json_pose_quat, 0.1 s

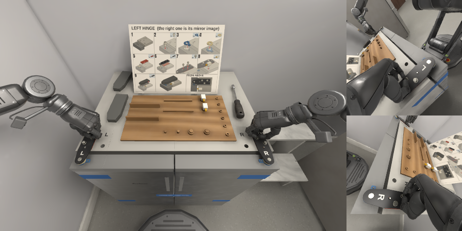R 415 -317 6, -2 -4 -100, 35 94 -4, 0, tips 14 35 107, 19 56 109, 6 44 64, -10 43 57, -22 41 52. L 417 309 6, 1 4 -100, 23 97 4, 0, tips 20 -37 107, 18 -57 109, 7 -45 64, -10 -42 57, -22 -42 51. Base. Head 0 43. Camera 128 0 468, 65 0 -76, 0 -100 0
{"right": {"position": [0.415, -0.317, 0.006], "rotation": [0.007, -0.177, -0.984, 0.019], "gripper": 0.000, "thumb": [0.014, 0.035, 0.107], "index": [0.019, 0.056, 0.109], "middle": [0.006, 0.044, 0.064], "ring": [-0.010, 0.043, 0.057], "little": [-0.022, 0.041, 0.052]}, "left": {"position": [0.417, 0.309, 0.006], "rotation": [0.001, 0.116, 0.993, 0.019], "gripper": 0.000, "thumb": [0.020, -0.037, 0.107], "index": [0.018, -0.057, 0.109], "middle": [0.007, -0.045, 0.064], "ring": [-0.010, -0.042, 0.057], "little": [-0.022, -0.042, 0.051]}, "base": [0.000, 0.000, 0.000], "head": [0.001, 0.751]}

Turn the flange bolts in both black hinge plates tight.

{"right": {"position": [0.414, -0.318, 0.004], "rotation": [0.008, -0.210, -0.977, 0.022], "thumb": [0.022, 0.061, 0.087], "index": [0.025, 0.032, 0.089], "little": [-0.022, 0.042, 0.051]}, "left": {"position": [0.415, 0.310, 0.004], "rotation": [0.001, 0.149, 0.989, 0.021], "thumb": [0.020, -0.062, 0.087], "index": [0.024, -0.031, 0.087], "ring": [-0.010, -0.043, 0.057], "little": [-0.021, -0.042, 0.051]}}
